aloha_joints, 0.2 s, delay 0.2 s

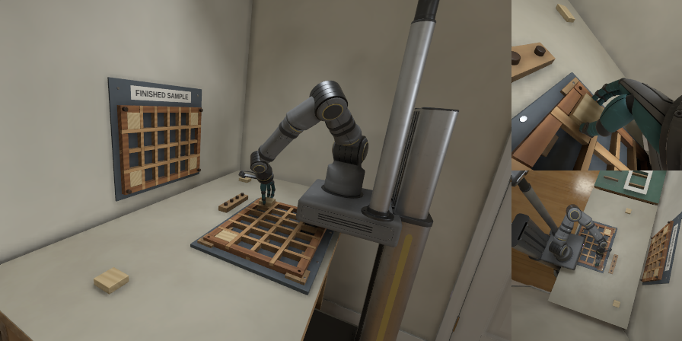R joints -79 51 -53 125 8 46 114, 338 32 850, -5 -7 -100, -4 -100 7, 44, tips 12 9 104, 21 66 105, 6 66 105. Torso joints 581. Base. Camera 0 943 1236, 39 -88 -27, -90 -43 9
[-1.380, 0.882, -0.931, 2.189, 0.138, 0.809, 1.981, 0.55, 0.012, 0.009, 0.104, 0.021, 0.066, 0.105, 0.006, 0.066, 0.105, 0.581, 0.000, 0.000, 0.000]

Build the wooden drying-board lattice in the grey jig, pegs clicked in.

[-1.394, 0.849, -0.942, 2.247, 0.159, 0.719, 1.992, 0.36, 0.013, 0.027, 0.102, 0.019, 0.057, 0.104, 0.005, 0.058, 0.103, 0.581, 0.000, 0.000, 0.000]
